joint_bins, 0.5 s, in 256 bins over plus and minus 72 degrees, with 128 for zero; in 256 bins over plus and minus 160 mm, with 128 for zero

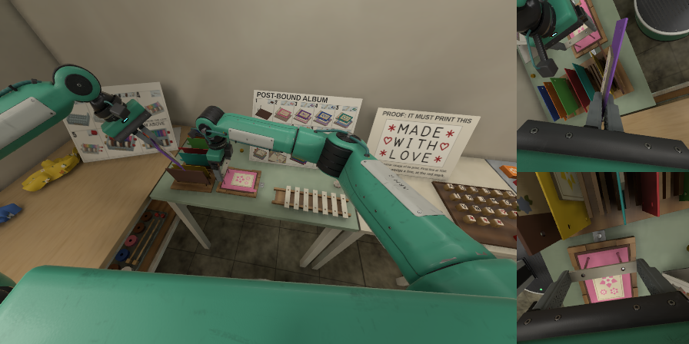R joints 77 -6 -84 71 -105 94 -7, 566 167 884, 1 -3 -100, 99 -10 1, 100. L joints 74 73 -61 113 102 -84 86, 526 350 1032, 14 -36 -92, -71 62 -35, 5. Torso joints 604. Camera 132 7 1390, 64 4 -77, 6 -100 0

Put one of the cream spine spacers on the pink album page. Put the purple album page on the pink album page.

123 128 124 125 125 122 127 218 122 128 132 117 147 127 88 0 128
